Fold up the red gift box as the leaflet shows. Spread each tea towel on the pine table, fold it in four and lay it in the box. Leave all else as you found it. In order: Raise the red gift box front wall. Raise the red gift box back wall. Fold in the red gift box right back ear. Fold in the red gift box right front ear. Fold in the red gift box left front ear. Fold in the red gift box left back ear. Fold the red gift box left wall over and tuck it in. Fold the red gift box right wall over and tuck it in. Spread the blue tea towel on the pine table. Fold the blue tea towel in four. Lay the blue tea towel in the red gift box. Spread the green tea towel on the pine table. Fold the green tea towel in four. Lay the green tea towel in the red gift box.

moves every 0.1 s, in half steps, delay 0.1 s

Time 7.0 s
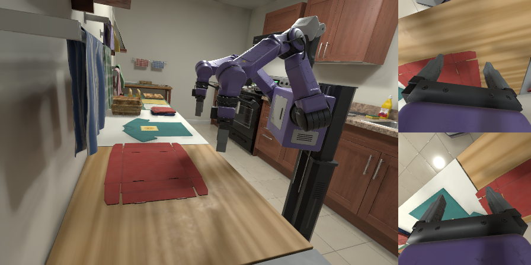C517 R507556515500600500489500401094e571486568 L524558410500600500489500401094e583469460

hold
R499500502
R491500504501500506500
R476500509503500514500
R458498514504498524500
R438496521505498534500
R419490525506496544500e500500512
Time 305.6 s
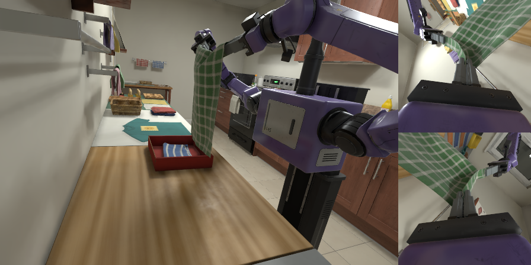C517 R503484458499531405574436478006e546512567 L519484411442531576453563438005e611501323

hold
hold
hold
hold
hold
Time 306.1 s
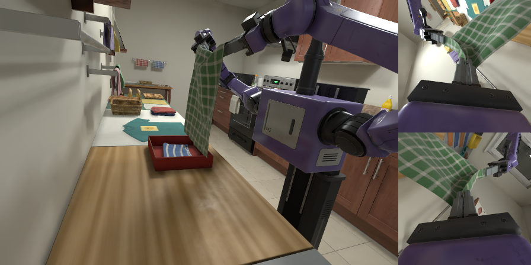C517 R503484458499531405574436478006e546512567 L519484411442531576453563438005e611501323

hold
hold
hold
hold
hold
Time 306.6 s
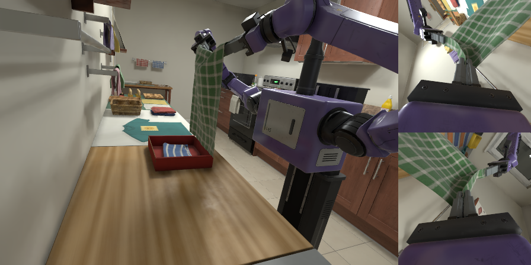C517 R503484458499531405574436478006e546512567 L519484411442531576453563438005e611501323

hold
hold
hold
hold
hold
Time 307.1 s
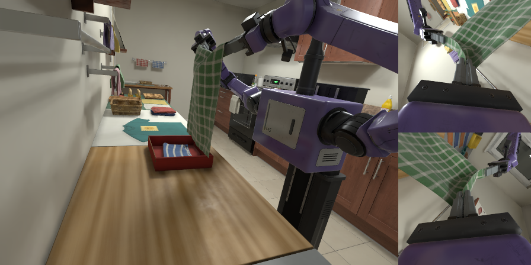C517 R503484458499531405574436478006e546512567 L519484411442531576453563438005e611501323

hold
hold
hold
hold
hold
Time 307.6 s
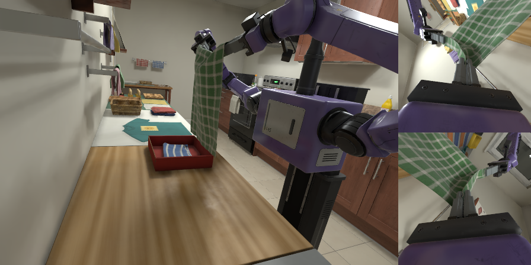C517 R503484458499531405574436478006e546512567 L519484411442531576453563438005e611501323

hold
hold
hold
hold
hold
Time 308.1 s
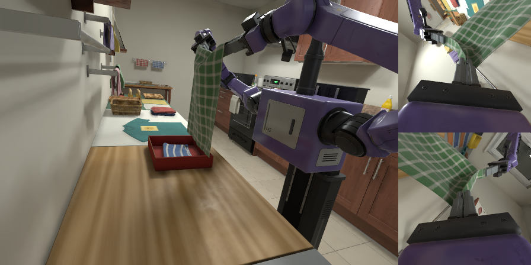C517 R503484458499531405574436478006e546512567 L519484411442531576453563438005e611501323

hold
hold
hold
hold
hold
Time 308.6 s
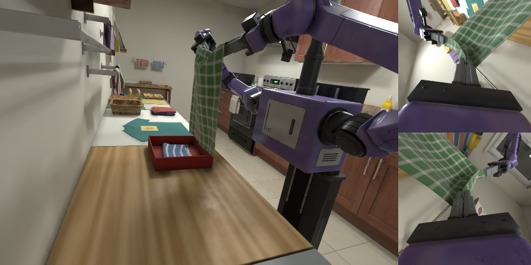C517 R503484458499531405574436478006e546512567 L519484411442531576453563438005e611501323

hold
hold
hold
hold
hold
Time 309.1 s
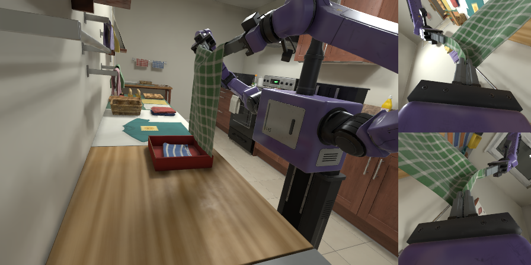C517 R503484458499531405574436478006e546512567 L519484411442531576453563438005e611501323

hold
hold
hold
hold
hold
hold
